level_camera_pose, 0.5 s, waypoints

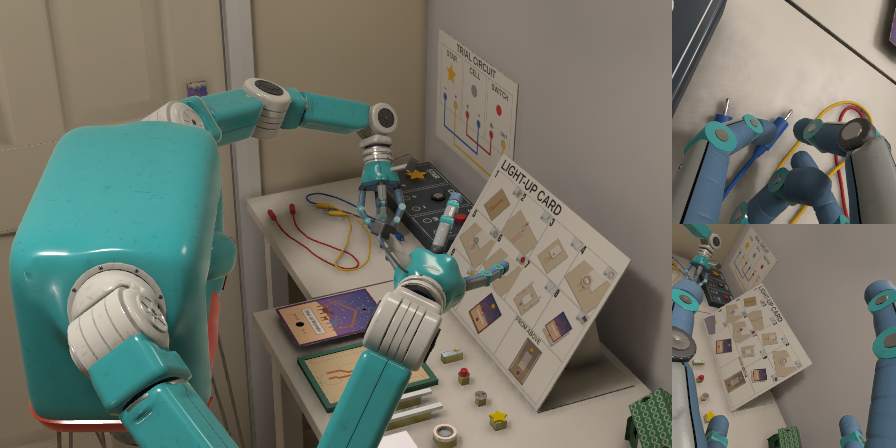R 123 727 1199, 30 11 95, 94 12 -31, 126, tips 0 -73 123, 72 0 123, 0 72 123, -72 0 123. L 72 1119 1958, 4 76 -65, 6 -65 -76, 0, tips 0 18 123, 16 0 123, 0 17 79, -16 0 123. Base. Camera 1159, -1 50 87, 100 2 0
R531682550530511595594512469126t500500500i500500500m500500500r500500500 L518780740504576435506435424000t500500500i500500500m500500500r500500500 B500500500

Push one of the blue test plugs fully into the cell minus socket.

L518785739510576436512435425000
